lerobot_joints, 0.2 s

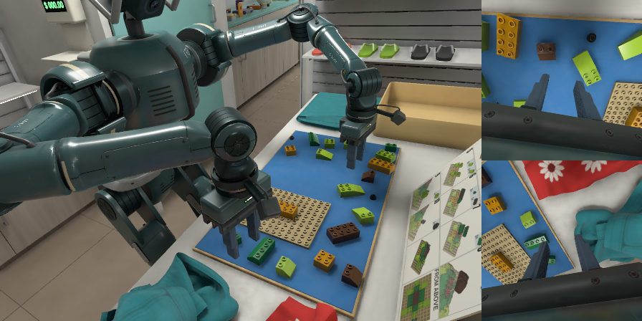R joints 104 55 -102 105 -83 87 -116, 451 -253 143, 1 0 -100, -25 -97 0, 41. L joints 106 27 -122 79 -71 69 34, 543 170 83, 1 -1 -100, -18 -98 0, 40. Torso joints 345. Base. Camera 668 -559 543, -47 70 -53, 86 51 -9
{"right_j1.pos": 103.5, "right_j2.pos": 54.5, "right_j3.pos": -101.6, "right_j4.pos": 105.4, "right_j5.pos": -82.8, "right_j6.pos": 87.0, "right_j7.pos": -115.8, "right_grip.pos": 37, "left_j1.pos": 106.0, "left_j2.pos": 27.4, "left_j3.pos": -121.7, "left_j4.pos": 79.3, "left_j5.pos": -70.7, "left_j6.pos": 69.2, "left_j7.pos": 34.4, "left_grip.pos": 37, "t1.pos": 345.5, "forward.pos": 0.0, "left.pos": 0.0, "turn_left.pos": 0.0}

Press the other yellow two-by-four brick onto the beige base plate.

{"right_j1.pos": 103.5, "right_j2.pos": 54.5, "right_j3.pos": -101.7, "right_j4.pos": 105.3, "right_j5.pos": -82.8, "right_j6.pos": 87.1, "right_j7.pos": -115.8, "right_grip.pos": 37, "left_j1.pos": 102.9, "left_j2.pos": 29.6, "left_j3.pos": -120.7, "left_j4.pos": 69.5, "left_j5.pos": -70.1, "left_j6.pos": 71.3, "left_j7.pos": 21.5, "left_grip.pos": 37, "t1.pos": 345.5, "forward.pos": -0.2, "left.pos": 0.2, "turn_left.pos": 0.0}
